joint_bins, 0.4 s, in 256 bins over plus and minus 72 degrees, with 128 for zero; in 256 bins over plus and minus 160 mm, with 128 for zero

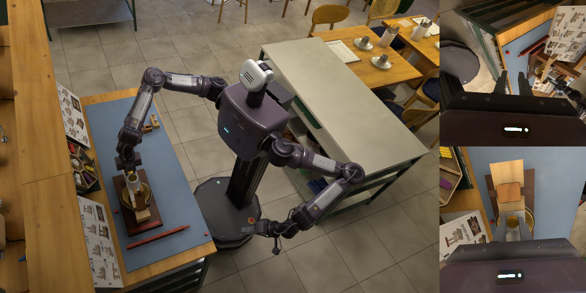R joints 107 29 -118 78 -73 19 64, 570 -198 198, 0 0 -100, -96 28 0, 25. L joints 90 128 -103 130 -50 28 -29, 311 350 210, 42 -58 -69, 64 -35 68, 23. Torso joints 738. Base. Camera 866 581 1490, -46 -41 -79, -77 62 13

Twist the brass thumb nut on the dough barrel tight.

127 128 129 127 127 128 211 36 128 128 128 128 128 128 128 54 129 128 128 128
